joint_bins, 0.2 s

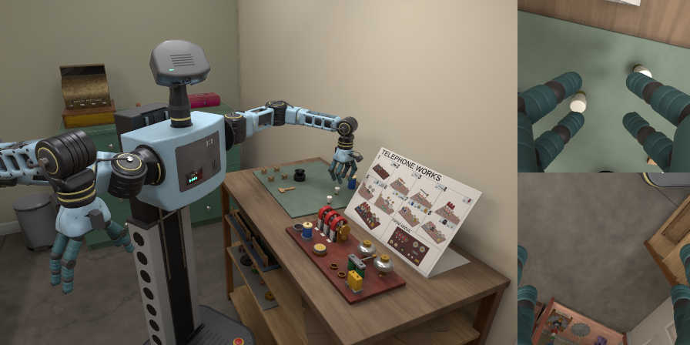R joints 61 125 -39 121 119 -103 -83, 250 -459 312, 0 1 -100, 0 100 1, 112, tips 19 -66 131, 19 66 131, -19 66 131, -19 -66 131. L joints 88 92 -92 92 -90 87 -116, 394 539 121, 0 -1 -100, -44 -90 1, 33, tips 18 24 131, 19 -24 131, -19 -24 131, -19 24 131. Torso joints 693. Base. Camera 801 -739 735, -49 77 -41, 85 53 -1

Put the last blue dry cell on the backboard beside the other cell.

128 128 128 128 128 128 128 255 128 128 128 128 128 128 128 128 128 128 128 128 124 119 131 86 131 126 99 73 128 128 128 128 128 128 128 128 128 128 128 128 128 128 128 128
